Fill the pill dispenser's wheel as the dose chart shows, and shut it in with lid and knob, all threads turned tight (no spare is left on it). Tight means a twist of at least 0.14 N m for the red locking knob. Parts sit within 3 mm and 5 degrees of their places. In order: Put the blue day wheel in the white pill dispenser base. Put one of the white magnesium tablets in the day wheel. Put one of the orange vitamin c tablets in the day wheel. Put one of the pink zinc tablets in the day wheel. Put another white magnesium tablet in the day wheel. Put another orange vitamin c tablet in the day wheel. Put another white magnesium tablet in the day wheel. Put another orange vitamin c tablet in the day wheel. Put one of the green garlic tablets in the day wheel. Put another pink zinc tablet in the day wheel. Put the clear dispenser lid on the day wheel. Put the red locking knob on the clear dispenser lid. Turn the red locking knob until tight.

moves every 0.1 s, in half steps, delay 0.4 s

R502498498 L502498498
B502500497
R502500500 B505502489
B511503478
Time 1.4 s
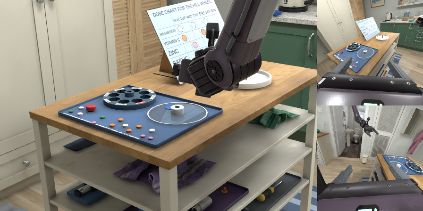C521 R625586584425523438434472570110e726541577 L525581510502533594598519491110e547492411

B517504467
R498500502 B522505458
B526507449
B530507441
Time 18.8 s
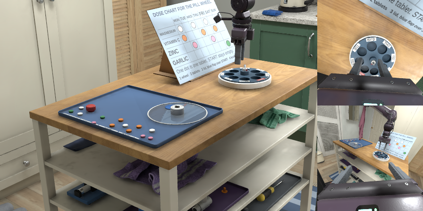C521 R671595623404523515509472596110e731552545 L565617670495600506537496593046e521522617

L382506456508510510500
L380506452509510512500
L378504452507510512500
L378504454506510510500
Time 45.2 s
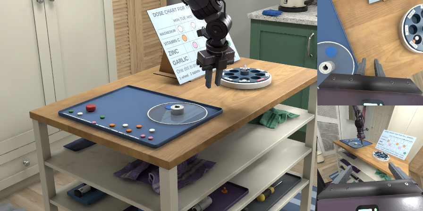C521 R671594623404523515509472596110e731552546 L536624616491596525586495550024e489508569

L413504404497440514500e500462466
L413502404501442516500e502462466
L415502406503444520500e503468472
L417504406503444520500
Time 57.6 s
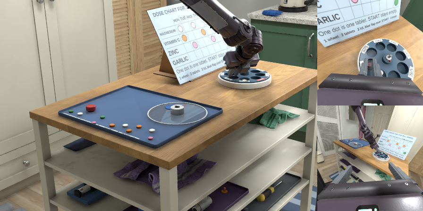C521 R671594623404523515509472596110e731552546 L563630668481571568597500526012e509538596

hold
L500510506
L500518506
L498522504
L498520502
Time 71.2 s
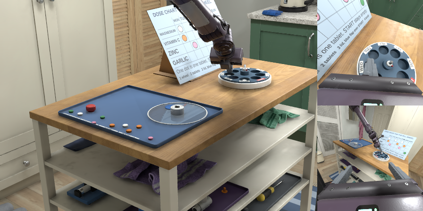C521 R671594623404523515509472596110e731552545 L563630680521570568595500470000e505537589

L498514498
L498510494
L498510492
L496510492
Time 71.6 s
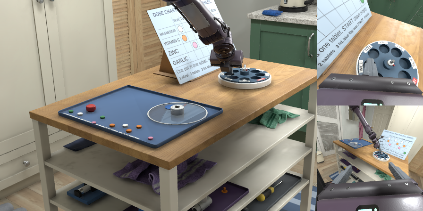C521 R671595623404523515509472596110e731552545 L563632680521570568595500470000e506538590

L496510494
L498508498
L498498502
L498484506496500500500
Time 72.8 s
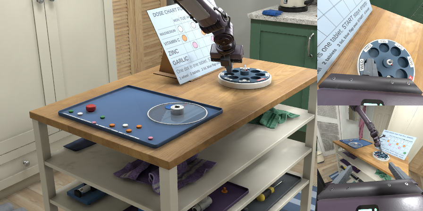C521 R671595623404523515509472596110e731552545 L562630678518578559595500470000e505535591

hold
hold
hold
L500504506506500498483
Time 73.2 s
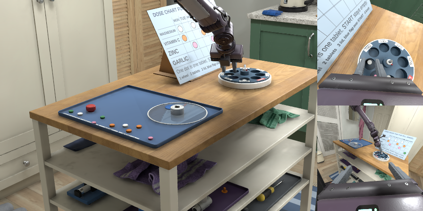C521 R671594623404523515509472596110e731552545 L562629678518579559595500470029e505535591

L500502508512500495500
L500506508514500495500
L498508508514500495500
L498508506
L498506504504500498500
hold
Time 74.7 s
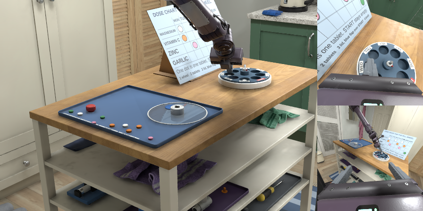C521 R671594623404523515509472596110e731552545 L563630680521571567595500470000e505537589

L496514498
L496512494
L496512490
L496512490
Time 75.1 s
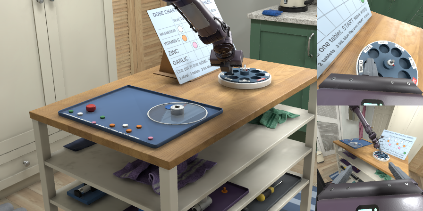C521 R671594623404523515509472596110e731552545 L563632680521571567595500470000e506539590

L496512492
L496510496
L496500498
L496490500494500502500
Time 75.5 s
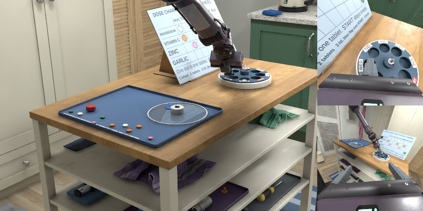C521 R671594623404523515509472596110e731552546 L563632679521570568595500470000e505538589

L498488508486500505500
L498494510478500507529
L500500508482500505500
hold
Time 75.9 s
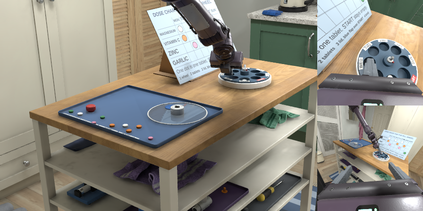C521 R671595623404523515509472596110e731552546 L562632677521571567595500470000e504537589

L498504502
hold
hold
hold
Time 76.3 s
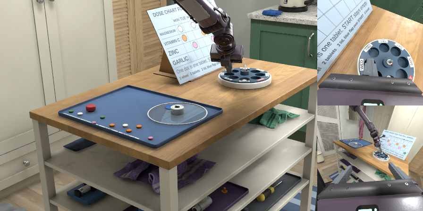C521 R671595623404523515509472596110e731552545 L563630679518579559595500470000e505536592

hold
hold
L490490494498494500500
L479478479494488498497
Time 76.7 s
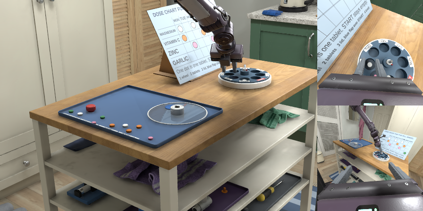C521 R671594623404523515509472596110e731552545 L562629678518579559595500470029e505535591

L458478452492480498500
L438486427490472498500
L424494410488466497500
L417502400488464497500
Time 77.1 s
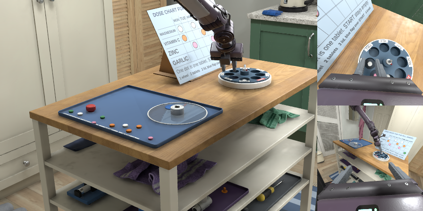C521 R671595623404523515509472596110e731552545 L561627676516580558597499474029e503533590

L415506396488464499500
L415508396490464500500
L415508396492464500500
L415506396492462500500
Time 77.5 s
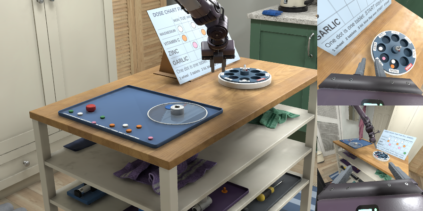C521 R671594623404523515509472596110e731552545 L545624656504584554600496499026e494522578

L415506396494462502500
L415506396496462502500
L415506396498462502500
L415504396500464504500
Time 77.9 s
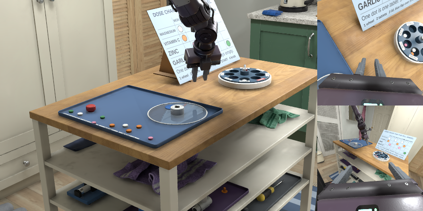C521 R671594623404523515509472596110e731552546 L527624632490588547596497527026e489509568

L413504396500464504500e503460482
L413504396500462504500
L415506400504462506500
L417508400504464508500
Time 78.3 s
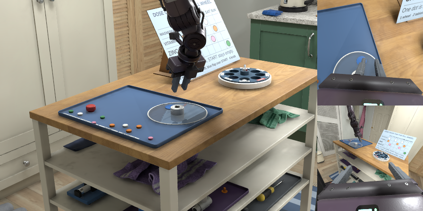C521 R671594623404523515509472596110e731552546 L508624608475588540584499554026e489497563

L428512413504468506500
L443518433504474506500
L462524458504480504500
L477524479502488502500
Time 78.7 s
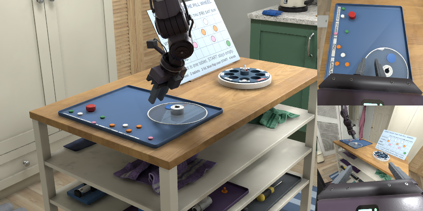C521 R671594623404523515509472596110e731552546 L490624585461586533565501576026e489493562

L490520492500494502500
L496514500
L498510504500498500500
L498508504
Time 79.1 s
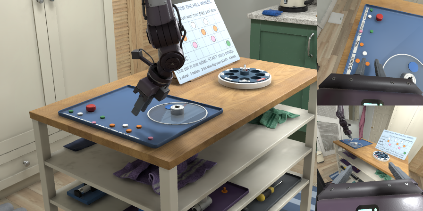C521 R671594623404523515509472596110e731552546 L481628573453584529553500585026e489497562

hold
hold
L496520504
L496536504
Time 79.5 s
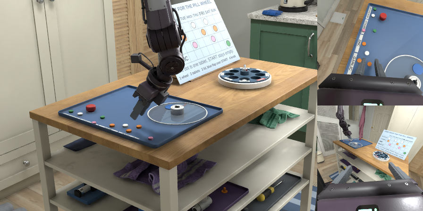C521 R671594623404523515509472596110e731552546 L481629573452583528551500586026e489498563

L498540504
L498534504
L498522504
hold
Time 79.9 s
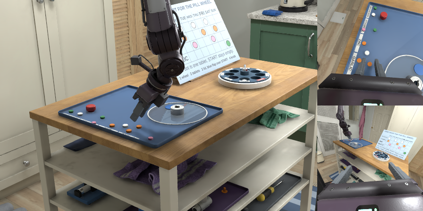C521 R671594623404523515509472596110e731552546 L481633573452583528551500586026e489502563

hold
L498504504500500500486
hold
hold
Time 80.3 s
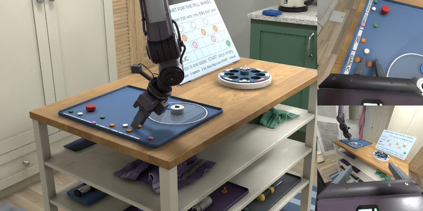C521 R671594623404523515509472596110e731552546 L481637573452583528551500586026e489506564

hold
hold
hold
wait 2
L500486506498506498495
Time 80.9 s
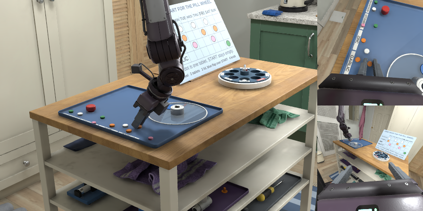C521 R671594623404523515509472596110e731552546 L481637573452583528551500586015e489506564

L507464514498510498500
L526452539496518496500
L545452566492528494500
L564468591492534492500
L575486606492536492500
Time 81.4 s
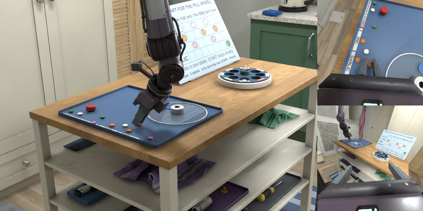C521 R671594623404523515509472596110e731552546 L481632574454584529554500584015e489501563

L580500612494536494500
L582506612494536494500
L582506612496536494500
L582504612498536494500
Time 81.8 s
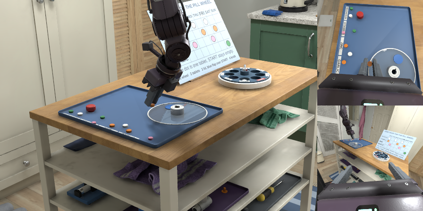C521 R671595623404523515509472596110e731552546 L495624592465587534572502569015e489492562

L582504612498536496500
L579504610500536496500
L579504610502534496500
L579504610502534498500
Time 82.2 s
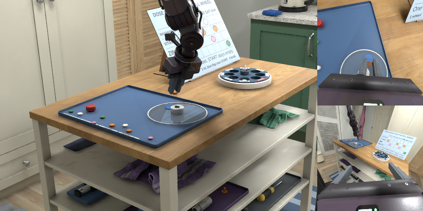C521 R671594623404523515509472596110e731552546 L514624616478590539588501547015e489500565

L582502612504536498500e518556547
L580502612504536498500
L580502612506534498500
L581504610506534500500
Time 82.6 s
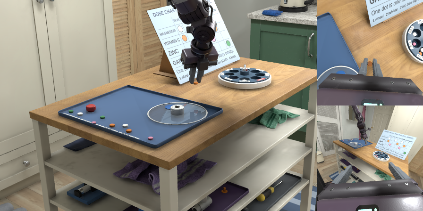C521 R671594623404523515509472596110e731552546 L532624640491590543598499521015e491514572

L581504608508534500500
L577506606510534500500
L567512593510530500500
L554516575508526500500
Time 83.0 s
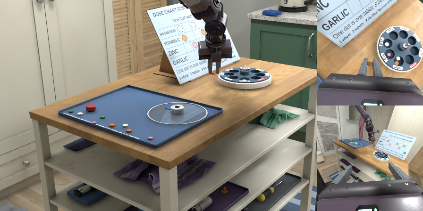C521 R671595623404523515509472596110e731552546 L550624664504588547600498494015e498527585

L534520548508518500500
L517522529506512500500
L507520514
L500514506500504500500
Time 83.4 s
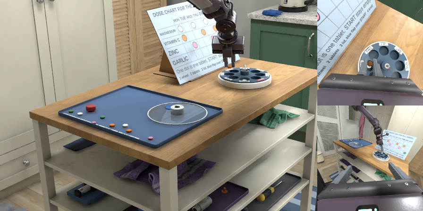C521 R671595623404523515509472596110e731552545 L566626684516585551596499471015e509535598

L498512502500502500500
hold
hold
hold
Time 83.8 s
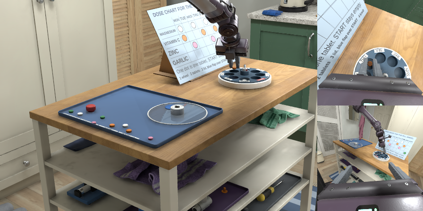C521 R671594623404523515509472596110e731552545 L568629687519583552594500465015e512538600

L498512504
L496518506
hold
hold
hold
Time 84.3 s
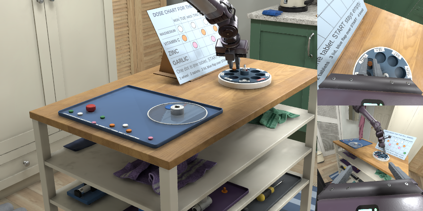C521 R671594623404523515509472596110e731552545 L568629687519583552594500465015e512538600

L498506502500500500510
L498506502500500500505
hold
hold
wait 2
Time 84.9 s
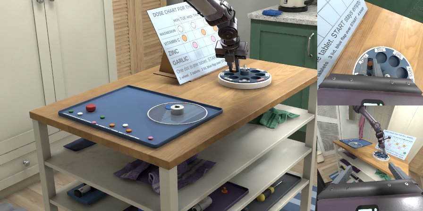C521 R671594623404523515509472596110e731552545 L568631688519583552594500465015e513539600

L498504504500500500507
hold
hold
hold
